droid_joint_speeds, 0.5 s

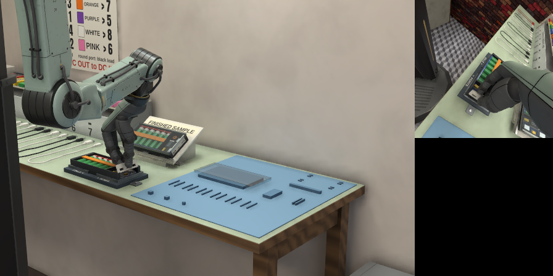R joints -77 -4 104 21 -96 -76, 98 347 53, 24 -12 -96, -88 38 -27, 0, tips 19 48 148, 31 65 150, 8 65 149, -14 51 67. Torso joints 800. Camera 739 -1201 596, -25 93 -28, 96 26 0

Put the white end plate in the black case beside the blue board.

[0.33, -0.03, -0.09, 0.43, 0.03, -0.28, 1.00, 0.000, 0.000, 0.000, 0.000, 0.000, 0.000, 0.000, 0.000, 0.000, 0.000, 0.000, 0.000, 0.000]
